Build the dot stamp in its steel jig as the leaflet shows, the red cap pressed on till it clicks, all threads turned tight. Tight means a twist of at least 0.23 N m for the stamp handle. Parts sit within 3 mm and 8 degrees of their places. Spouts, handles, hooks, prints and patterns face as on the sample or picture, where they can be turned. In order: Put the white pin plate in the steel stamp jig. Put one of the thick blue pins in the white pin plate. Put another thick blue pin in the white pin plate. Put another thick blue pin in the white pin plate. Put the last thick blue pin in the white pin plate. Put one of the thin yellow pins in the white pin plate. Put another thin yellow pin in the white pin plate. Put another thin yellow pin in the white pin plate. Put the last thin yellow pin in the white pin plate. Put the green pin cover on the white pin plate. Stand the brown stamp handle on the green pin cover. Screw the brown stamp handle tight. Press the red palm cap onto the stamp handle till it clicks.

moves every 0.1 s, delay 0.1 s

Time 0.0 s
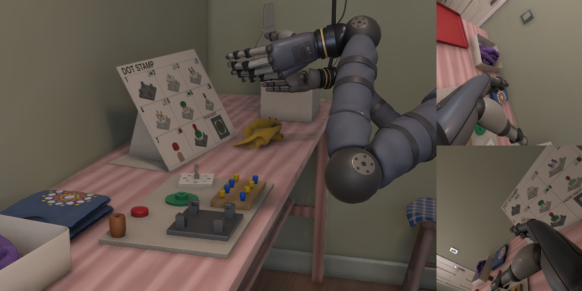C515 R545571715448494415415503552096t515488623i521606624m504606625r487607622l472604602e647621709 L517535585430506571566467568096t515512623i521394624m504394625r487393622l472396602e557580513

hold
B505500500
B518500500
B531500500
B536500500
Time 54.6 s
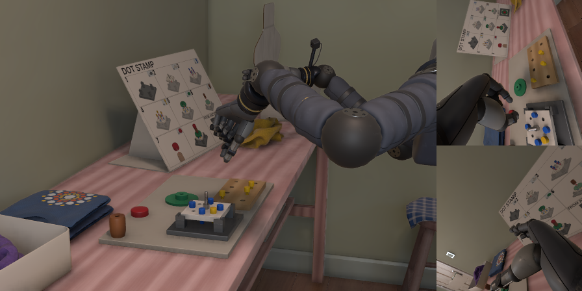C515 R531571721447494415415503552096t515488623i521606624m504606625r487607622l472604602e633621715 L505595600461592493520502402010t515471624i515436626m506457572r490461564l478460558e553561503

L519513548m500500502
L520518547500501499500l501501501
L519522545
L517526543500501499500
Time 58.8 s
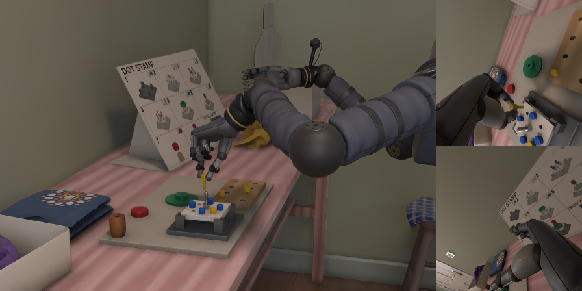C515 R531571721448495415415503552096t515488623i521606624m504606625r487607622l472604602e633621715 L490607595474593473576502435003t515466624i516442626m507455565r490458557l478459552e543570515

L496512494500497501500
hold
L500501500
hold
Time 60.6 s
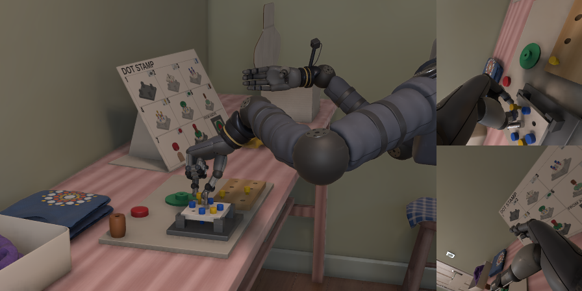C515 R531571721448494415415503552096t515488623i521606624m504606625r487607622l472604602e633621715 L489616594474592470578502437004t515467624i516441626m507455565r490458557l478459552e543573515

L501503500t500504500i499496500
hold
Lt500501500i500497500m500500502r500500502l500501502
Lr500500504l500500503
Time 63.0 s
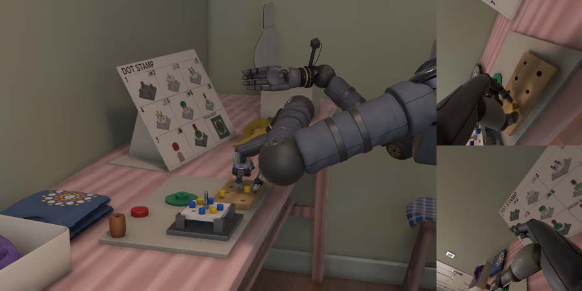C515 R531571721448495415415503552096t515488623i521606624m504606625r487607622l472604602e633621715 L517624629482593467589500454009t515470625i515436625m506457574r490460566l478461560e531586554

hold
Lt500495500i500503500
Li500504500
L500500500t500495500i500504500
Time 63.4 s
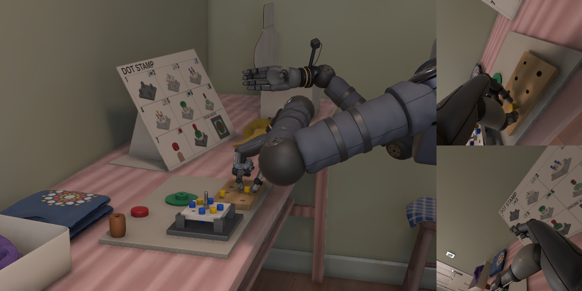C515 R531571721448494415415503552096t515488623i521606624m504606625r487607622l472604602e633621715 L517624628482593467589500453005t515467625i515438625m506457574r490460566l478461560e531586554

Lt500495500i500505500
Lt500497499i500502499
Lt501493498i501506498m500500498r500500498l501500498
L500499500t501493497i501507497m500500497r500500497
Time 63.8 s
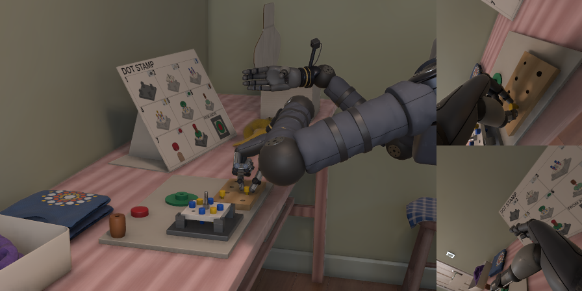C515 R531571721448494415415503552096t515488623i521606624m504606625r487607622l472604602e633621715 L517624629482593467589500453002t515465625i516440625m506457573r490460565l478461559e531586554

L500492500t501492498i501508498m500500497r500500497l501499497
L500484499500499500500m500500497r500500497
L498478496500497500500i501507498m500500497r500500497l500500498
L495476491500494500500m500500497r500500497l500500498e495487499
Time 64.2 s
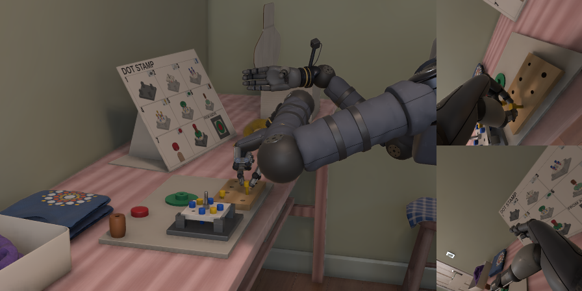C515 R531571721448494415415503552096t515488623i521606624m504606625r487607622l472604602e633621715 L517618628483593466589500455002t515465625i516440625m507456569r490460561l479460556e530584554

L491478483500489500500e494480494
L488482475500485500500m500500497r500499498l500499498e494473488
L485486470500483501500e495470482
L484488467500482501500e498473482
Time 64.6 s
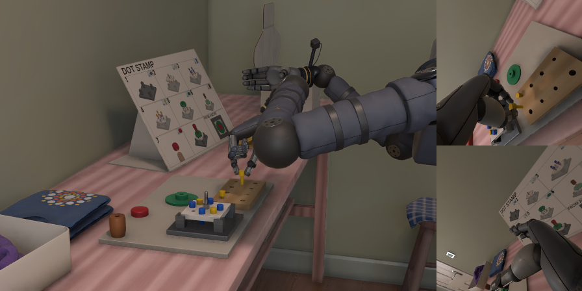C515 R531571721448494415415503552096t515488623i521606624m504606625r487607622l472604602e633621715 L513611620489593464596500471002t515465625i516440625m507456567r490459559l479460554e528577552

L484491467499482500500m500499498r499499499l500499498e499473480
L483494467500483500500e502475480
L483495467500483501500e503477480
L484498466500483501500e504478482
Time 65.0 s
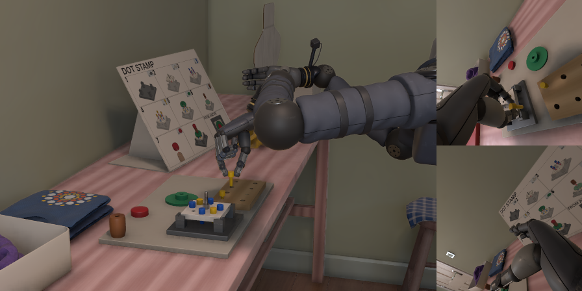C515 R531571721448494415415503552096t515488623i521606624m504606625r487607622l472604602e633621715 L505607603499593462600502501003t515465625i516440625m507455564r490458558l478459552e528562540

L485502469500484500500e504480485
L487504474500487500500e503483488
L492509483499492500500e502490493
L495511490499496500500e500497497
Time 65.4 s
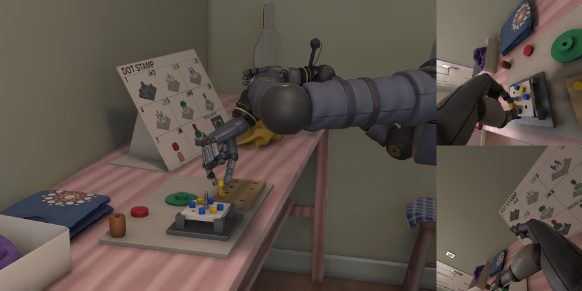C515 R531571721448494415415503552096t515488623i521606624m504606625r487607622l472604602e633621715 L500608592506593463598502520003t515465625i516440625m507455564r490458558l478459552e530556535

L498508497e500501499
L500503499
hold
hold
Re500500501 L501501501499500500500e499497503
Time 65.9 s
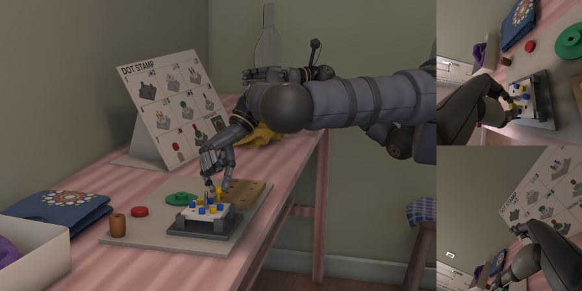C515 R531571721448494415415503552096t515488623i521606624m504606625r487607622l472604602e633621715 L500611591507592462598502521003t515465625i516440625m507455564r490458558l478459552e530556534

L501503501498500500500e498495506
L500504501e498495506
Re499501500 L500505500e499495503
L500506500
